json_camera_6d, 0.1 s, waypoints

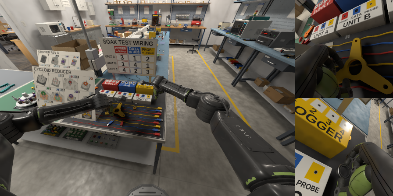R 73 -11 770, 0 75 66, 24 -64 73, 18, tips 17 22 107, 18 66 108, 6 45 65, -10 41 58, -22 42 52. L -232 94 650, 0 74 67, 34 63 -70, 14, tips 17 -25 108, 18 -63 109, 6 -45 63, -10 -43 56, -22 -42 51. Base. Head 0 41. Camera 1399, 0 -75 -66
{"right": {"position": [0.073, -0.011, 0.770], "rotation": [-0.971, -0.157, 0.179, 0.238, -0.637, 0.733], "gripper": 0.018, "thumb": [0.017, 0.022, 0.107], "index": [0.018, 0.066, 0.108], "middle": [0.006, 0.045, 0.065], "ring": [-0.010, 0.041, 0.058], "little": [-0.022, 0.042, 0.052]}, "left": {"position": [-0.232, 0.094, 0.650], "rotation": [0.940, -0.225, 0.255, 0.340, 0.629, -0.699], "gripper": 0.014, "thumb": [0.017, -0.025, 0.108], "index": [0.018, -0.063, 0.109], "middle": [0.006, -0.045, 0.063], "ring": [-0.010, -0.043, 0.056], "little": [-0.022, -0.042, 0.051]}, "base": [0.000, 0.000, 0.000], "head": [0.001, 0.721]}

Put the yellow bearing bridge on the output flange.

{"right": {"position": [0.074, -0.028, 0.748], "rotation": [-0.972, -0.156, 0.178, 0.237, -0.636, 0.734], "gripper": 0.014, "thumb": [0.016, 0.023, 0.106], "index": [0.018, 0.062, 0.106], "middle": [0.006, 0.045, 0.065], "ring": [-0.011, 0.042, 0.058], "little": [-0.021, 0.042, 0.052]}, "left": {"position": [-0.228, 0.073, 0.632], "rotation": [0.940, -0.225, 0.255, 0.341, 0.628, -0.700], "gripper": 0.000, "thumb": [0.018, -0.041, 0.099], "index": [0.022, -0.040, 0.097], "middle": [0.006, -0.045, 0.063], "ring": [-0.010, -0.043, 0.056], "little": [-0.022, -0.042, 0.051]}, "base": [0.000, 0.000, 0.000], "head": [0.003, 0.720]}
